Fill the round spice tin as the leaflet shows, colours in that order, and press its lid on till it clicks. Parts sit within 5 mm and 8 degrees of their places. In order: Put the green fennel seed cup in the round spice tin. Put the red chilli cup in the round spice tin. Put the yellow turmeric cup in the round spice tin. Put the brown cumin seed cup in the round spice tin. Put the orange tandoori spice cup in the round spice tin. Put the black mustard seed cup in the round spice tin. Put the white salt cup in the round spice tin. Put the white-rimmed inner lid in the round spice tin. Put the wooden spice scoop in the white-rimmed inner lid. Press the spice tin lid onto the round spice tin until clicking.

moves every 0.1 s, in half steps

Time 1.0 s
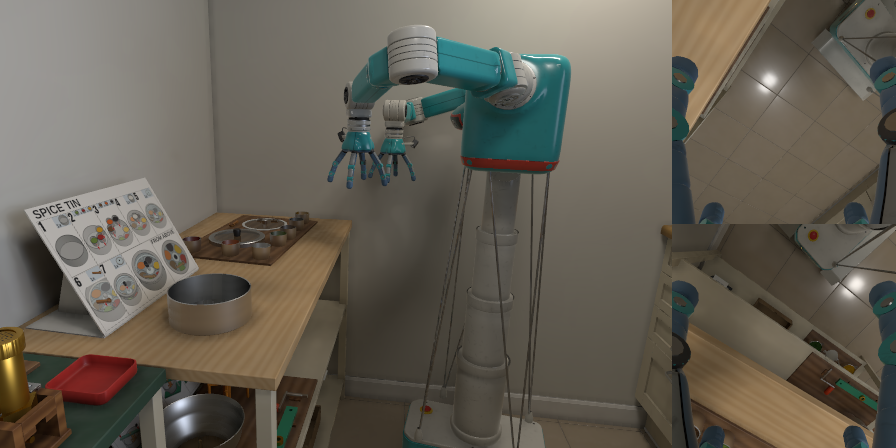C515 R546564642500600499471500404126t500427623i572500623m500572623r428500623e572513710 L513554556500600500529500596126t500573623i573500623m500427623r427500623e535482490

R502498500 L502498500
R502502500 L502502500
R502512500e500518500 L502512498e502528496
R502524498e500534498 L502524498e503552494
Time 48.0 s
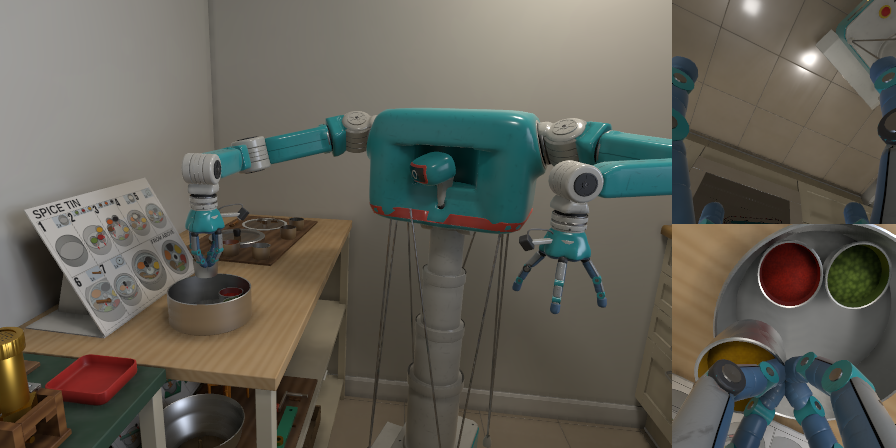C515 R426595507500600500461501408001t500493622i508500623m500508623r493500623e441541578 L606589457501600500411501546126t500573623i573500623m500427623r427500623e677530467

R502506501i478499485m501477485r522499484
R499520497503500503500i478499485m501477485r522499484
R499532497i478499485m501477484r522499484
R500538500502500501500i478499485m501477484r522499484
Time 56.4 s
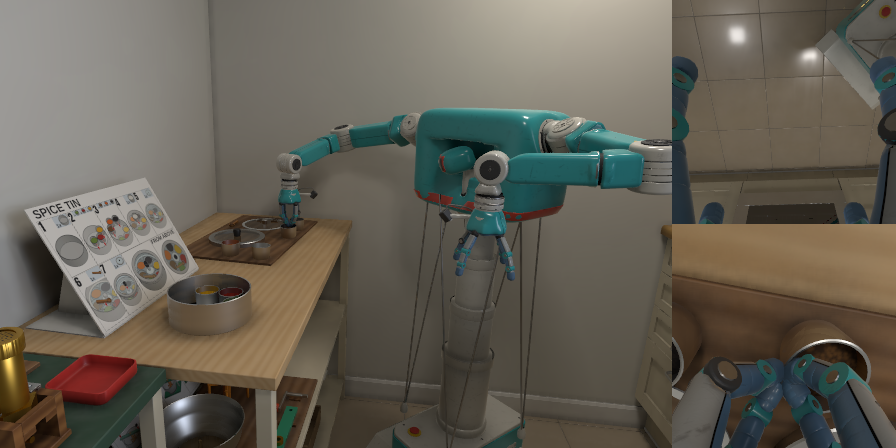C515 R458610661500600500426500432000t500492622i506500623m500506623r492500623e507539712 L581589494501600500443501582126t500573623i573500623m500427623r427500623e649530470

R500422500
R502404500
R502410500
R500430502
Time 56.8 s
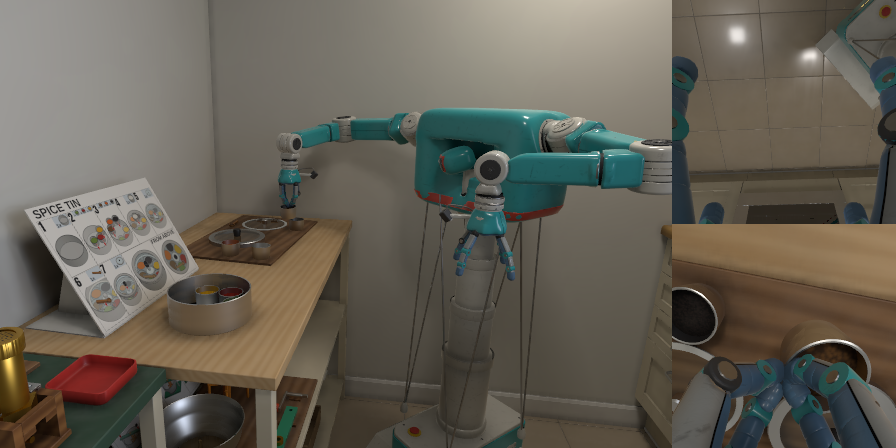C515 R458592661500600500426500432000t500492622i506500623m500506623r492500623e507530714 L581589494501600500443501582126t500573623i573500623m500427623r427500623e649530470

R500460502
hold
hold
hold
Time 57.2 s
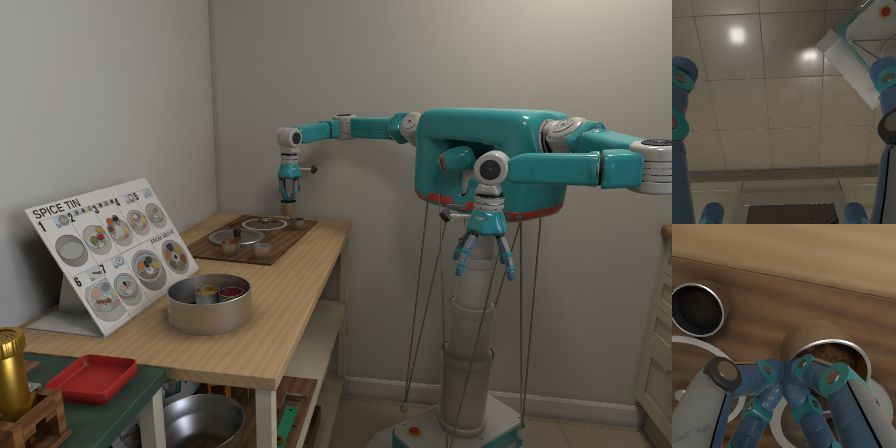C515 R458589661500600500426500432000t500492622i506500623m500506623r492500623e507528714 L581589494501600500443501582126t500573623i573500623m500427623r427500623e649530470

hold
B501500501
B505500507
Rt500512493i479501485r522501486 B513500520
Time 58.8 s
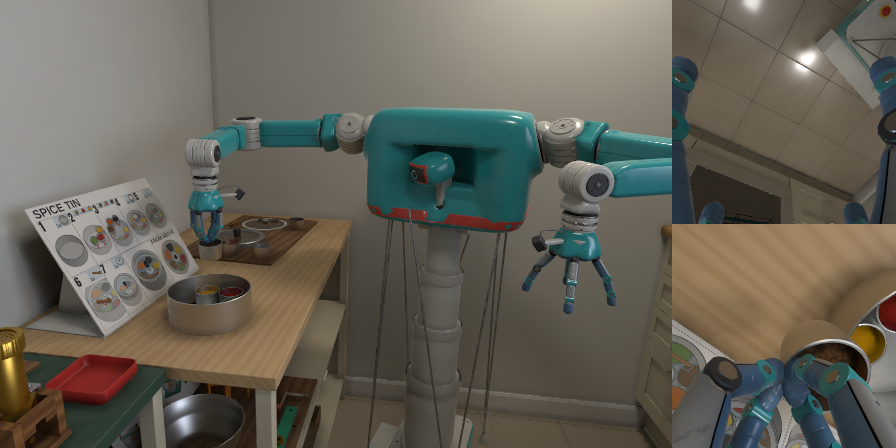C515 R419590533500600500474501403000t500492622i507500623m500506623r492500622e433529607 L612589458501600501408500540126t500573623i573500623m500427623r427500623e681530474

R501494509i478502484r521502486 L500496506 B508519491
R502494510i478502484r521502486 L499494506
Ri478502484r521502486
Ri478502484m501477483r521502486
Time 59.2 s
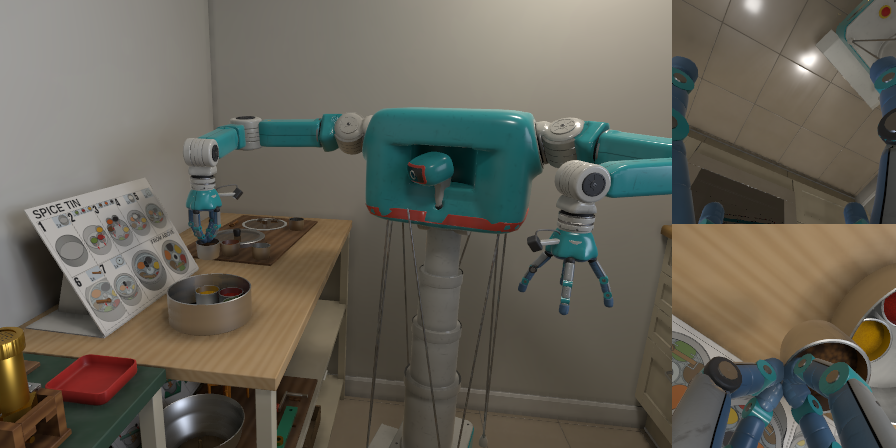C515 R418589536500600500472500404000t500492622i507500623m500506623r492500622e433528607 L608589456501600500409501542126t500573623i573500623m500427623r427500623e679530470

R503496499500502500500i478502484m501477483r521502486
Ri478502484m501477483r521502486 L502498501
Ri478502484m501477483r521502486
Ri478502484m501476483r521502486
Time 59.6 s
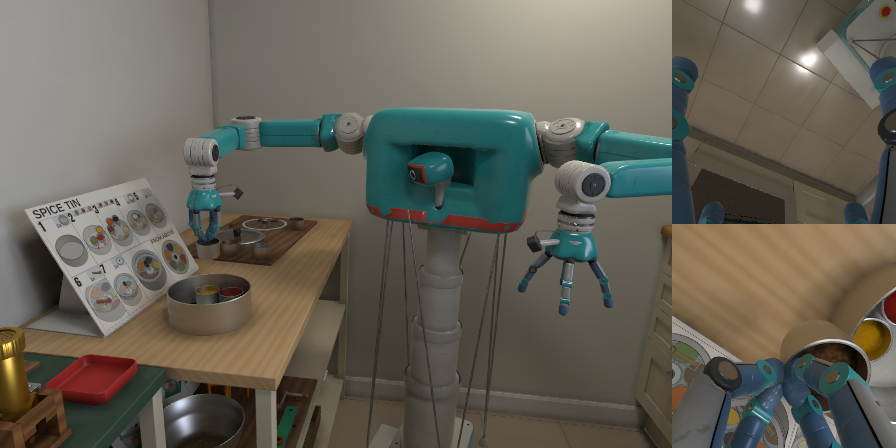C515 R418589537500600500471500404000t500492622i507500623m500506623r492500622e433528607 L608589456501600500409501542126t500573623i573500623m500427623r427500623e678530469

Ri478502484m501476483r521502486
R500498500i478502484m501476483r521502486
Ri478502484m501476483r521502486 B500500500
R505496487i478503484m501476483r521502486
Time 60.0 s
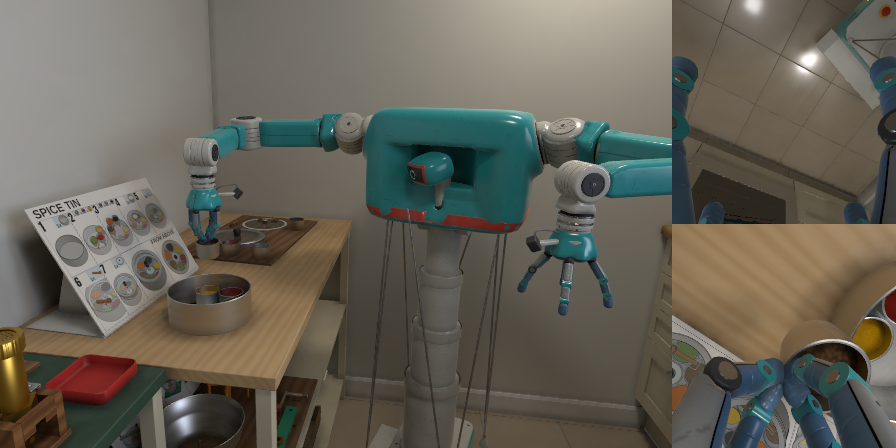C515 R417589537500600500470500405000t500492622i507500623m500506623r492500622e433529607 L607589455501600500410501543126t500573623i573500623m500427623r427500623e678530468

R513498462500502500500i478503484m501476483r521503486
R525498437500504500500i478503484m501476483r521503486 L503498503
R532496414499506502500i478503484m501476483r521503486 L507496505
R534498397500508500500i478503484m501476483r521503486
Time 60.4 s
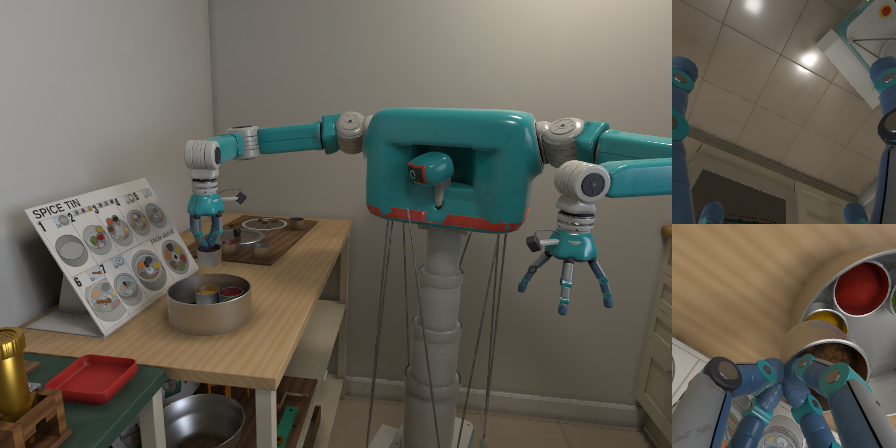C515 R423589521500600500467500405000t500492622i507500623m500506623r492500622e433535596 L608589455501600500410501543126t500573623i573500623m500427623r427500623e678530469

R534500393500508500500i478503484m501476483r521503486
R536504398499508502500i478503484m501476483r521503486
R536506405497508501500i478503484m501476483r521503486
R530514419498506499500t500511494i478503484m501476483r521503486 L499496504
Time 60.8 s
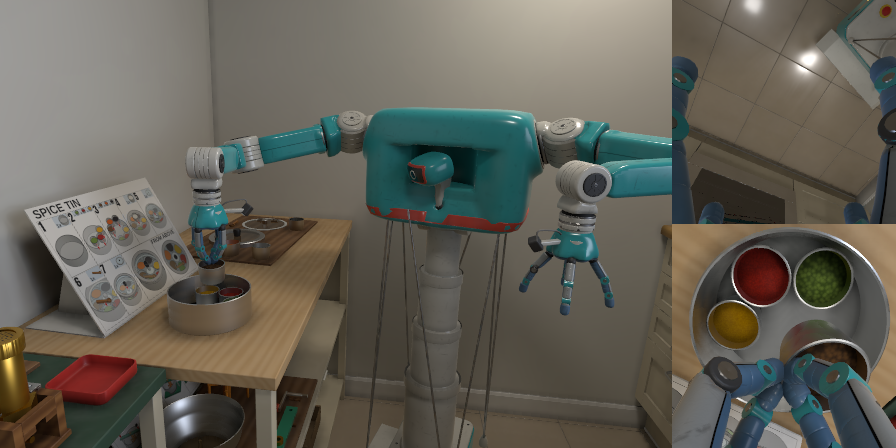C515 R431591499501600500462500407000t500492622i507500623m500506623r492500622e437540573 L609589456501600500409501542126t500573623i573500623m500427623r427500623e679529470

R520524439500504500500i478503484m501476483r521503486 L496498500
R512518466i478503484m501476483r521503486
R504506489i478503484m501476483r521503486
Ri478503483m501476482r521503485
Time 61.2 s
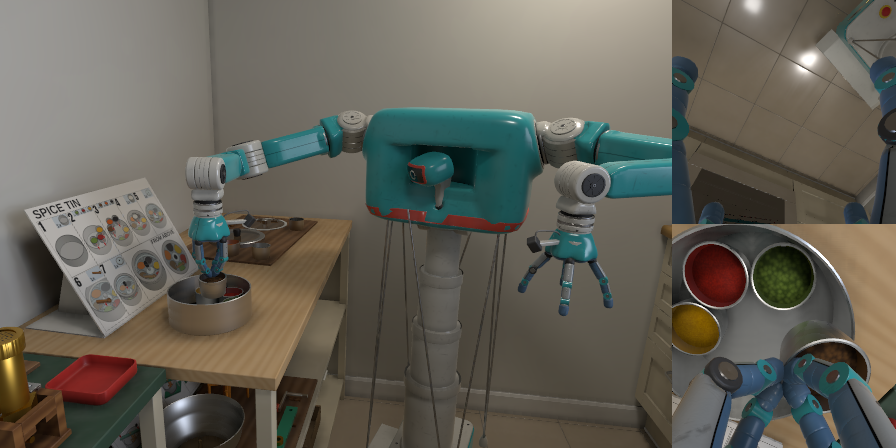C515 R433595492500600501461501408001t500492622i507500623m500506623r492500622e441543564 L608589456501600500409501542126t500573623i573500623m500427623r427500623e678530469

R501496503i478503483m501476482r521503485
Ri478503484m501476483r521503486
R497508501492500499500i478503484m501476482r521503486
R493524501484500498500i478503484m501476482r521503486
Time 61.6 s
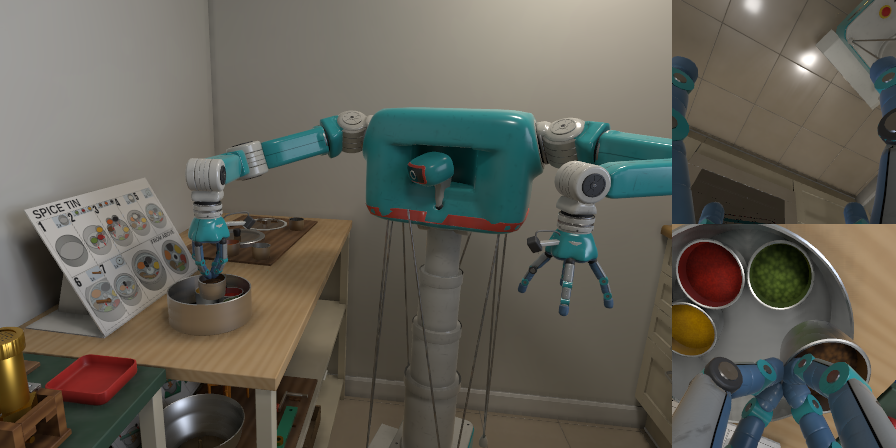C515 R432596492501600496461497408001t500492622i506500623m500506623r492500622e440543565 L608589456501600500409501542126t500573623i573500623m500427623r427500623e678530469

R493536501484500496500i478503484m501476482r521503486
R498538499490500498500i478503484m501476482r521503486
R503540497i478503484m501476482r521503486
R503542499i478503484m501476482r521503486
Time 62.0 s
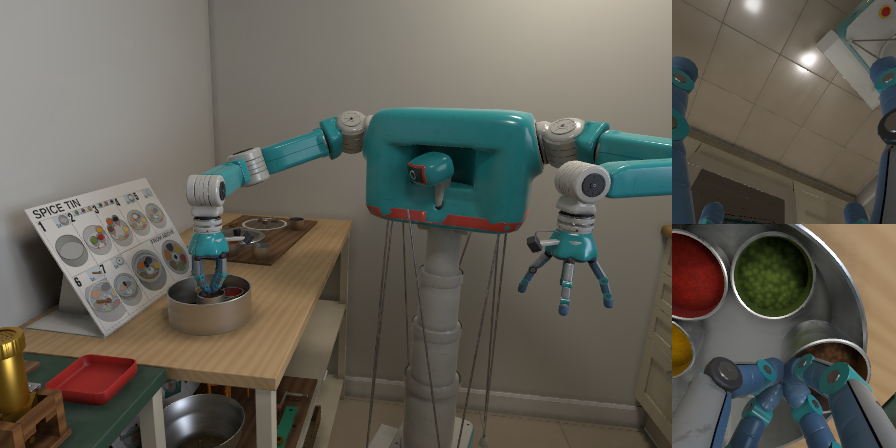C515 R432606491502600491461492408001t500492622i506500623m500506623r492500622e440548568 L608589456501600500409501542126t500573623i573500623m500427623r427500623e678530469

R502540501i478503484m501476482r521503486
R506538502i479500485m502476483r521504486
R506532502m502476483r521504486
R504524501m502476483r521504486
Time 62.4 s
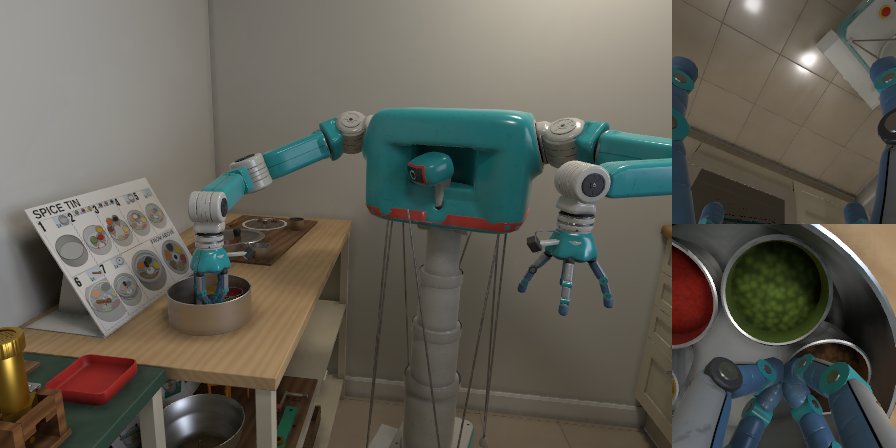C515 R432614491502600491461492408000t500492622i506500623m500506623r492500622e442552568 L608589456501600500409501542126t500573623i573500623m500427623r427500623e678530469

R502510501m502476483r521504486
R502502501i478500484m502476483r521504486
Rm502476483r521504486
Rm502476483r521504486
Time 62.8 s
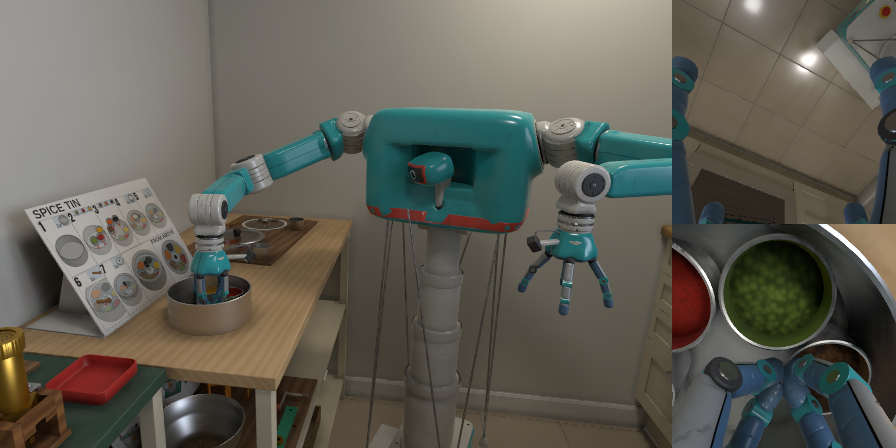C515 R432615491502600490461492408000t500492622i506500623m500506623r492500622e442553568 L608589456501600500409501542126t500573623i573500623m500427623r427500623e678530469

Rt500510494i480500486m501478485r519502488
Rt500505497i490500494m501490494r509502495
R502500501t500499500i501500500m500501500r499500500
Rt500498500i502500500m500502500r498500500
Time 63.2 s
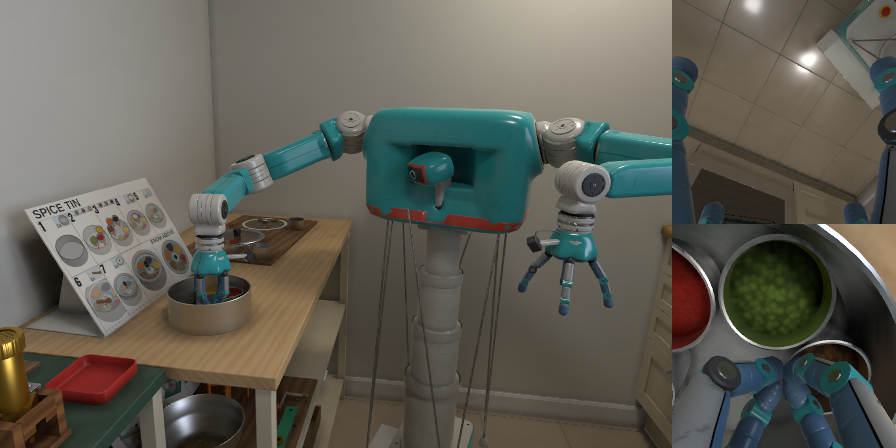C515 R433615491502600490461492408003t500490623i508500623m500507624r490500623e442553568 L608589456501600500409501542126t500573623i573500623m500427623r427500623e678530469

Rt500497500i503500500m500503500r498500500
Rt500497500i503500500m500503500r497500500
hold
R501496503t500498500i502500500
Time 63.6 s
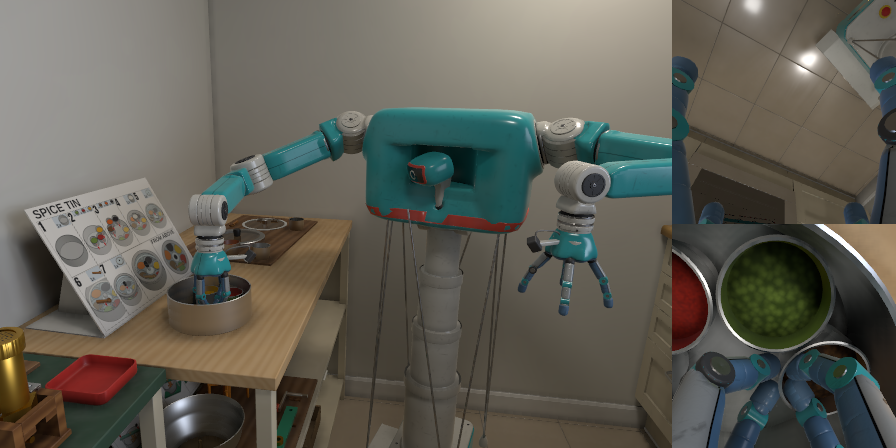C515 R433615491502600490461492408009t500487623i511500623m500510624r487500623e443553568 L608589456501600500409501542126t500573623i573500623m500427623r427500623e678530469

R499476502t500500499
R499450502t500501500e488472502
R497428512t500497500i505500500m500507499r497500500
R493418527t500496501i505500500
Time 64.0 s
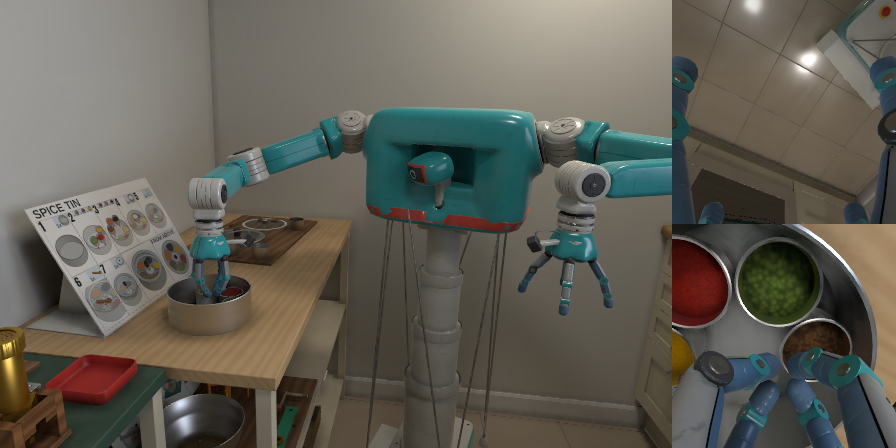C515 R432604493502600490461492408013t500486622i513500623m500512623r486500623e440548570 L608589456501600500409501542126t500573623i573500623m500427623r427500623e678530469

R486434555503504499500i505500500r497500500
R480462581503506499500r498500500
R474486597504506500500
R472496601504508500500
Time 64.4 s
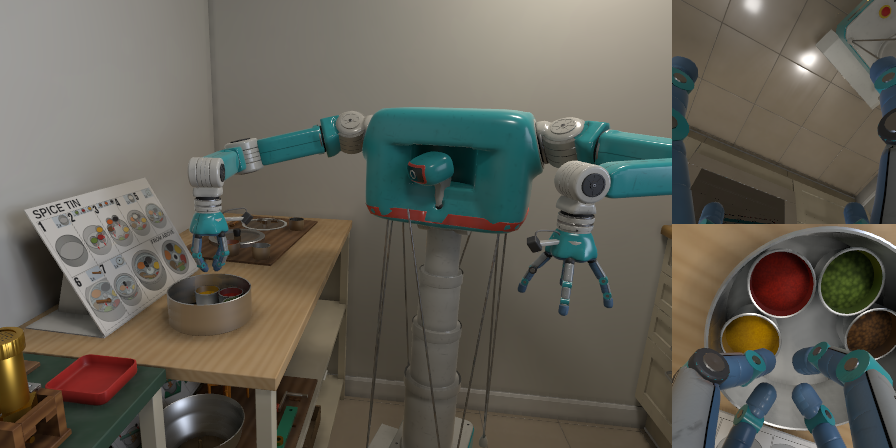C515 R427597510501600493457494410020t500483623i517500623m500517623r483500623e435543584 L608589456501600500409501542126t500573623i573500623m500427623r427500623e678530469

R474500602504510500500
R473500604506508500500
R472500603506508500500
R472500601504510500500
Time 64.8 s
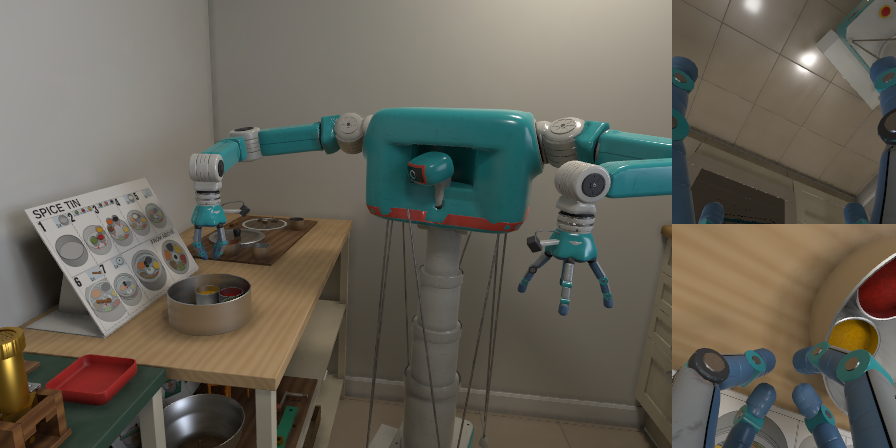C515 R421598532501600496451497413020t500483623i517500623m500517623r483500623e433536604 L608589456501600500409501542126t500573623i573500623m500427623r427500623e678530469

R474500602504508500500
R474500602504508500500
R473506599504508500500
R474514597504508500500
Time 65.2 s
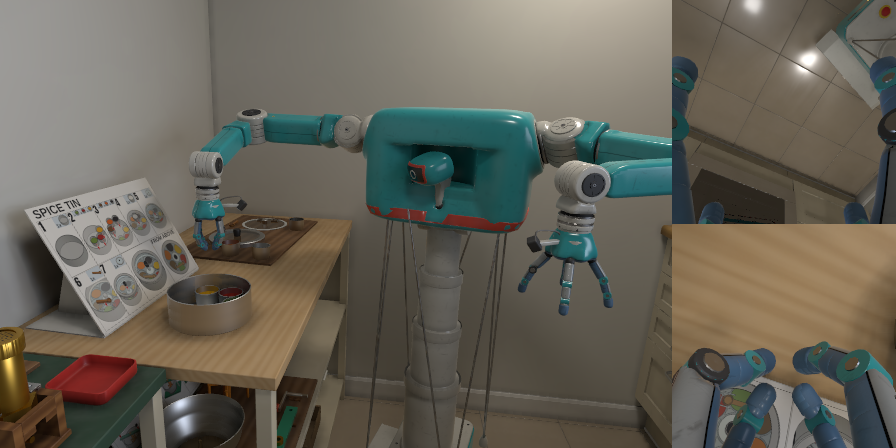C515 R415599554500600499446499416020t500483623i517500623m500517623r483500623e435524619 L608589456501600500409501542126t500573623i573500623m500427623r427500623e678530469

R478522582
R483528562
R490522537
hold
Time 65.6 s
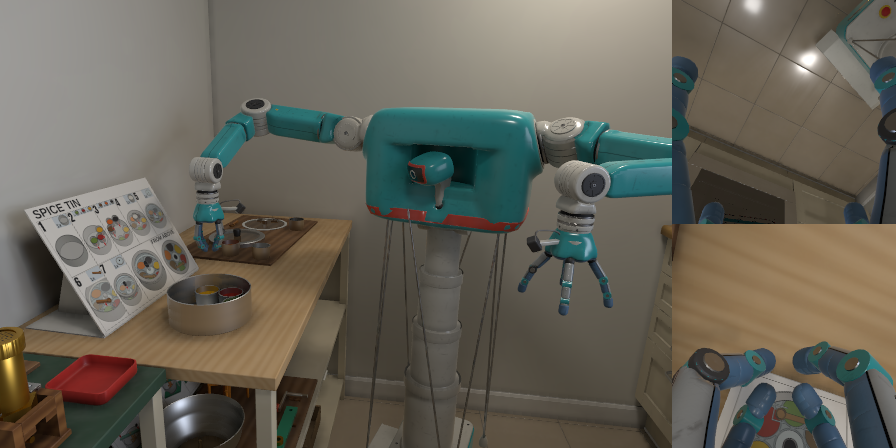C515 R412604566500600500444500417020t500483623i517500623m500517623r483500623e438517625 L608589456501600500409501542126t500573623i573500623m500427623r427500623e678530469

hold
hold
hold
hold
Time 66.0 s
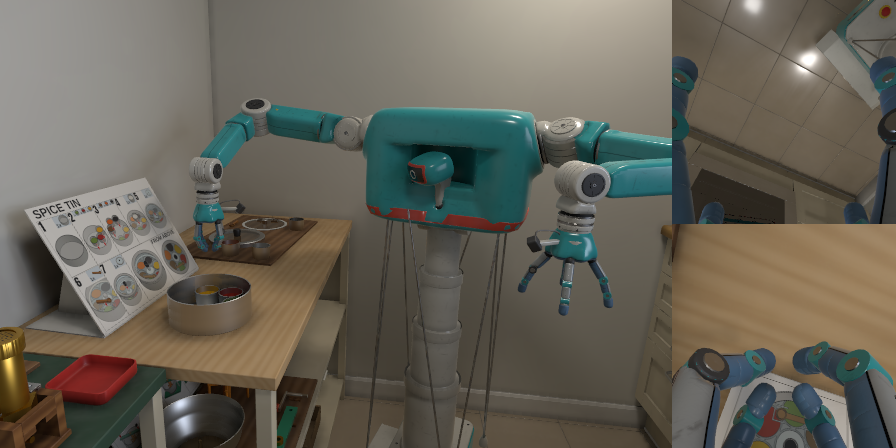C515 R412604565500600500444500417020t500483623i517500623m500517623r483500623e438517625 L608589456501600500409501542126t500573623i573500623m500427623r427500623e678530469

R502498501
hold
hold
hold
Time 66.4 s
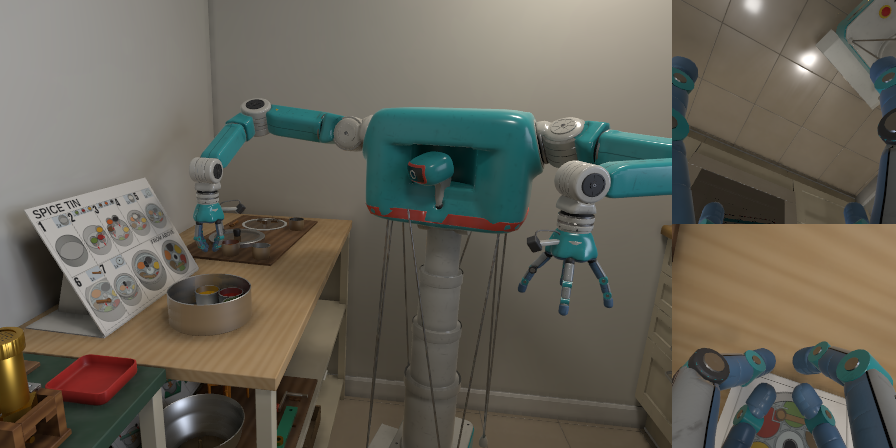C515 R412604565500600500444500417020t500483623i517500623m500517623r483500623e438517625 L608589456501600500409501542126t500573623i573500623m500427623r427500623e678530469

B499500494
B497500479
B496500461
R502498507 L500496504 B494499448
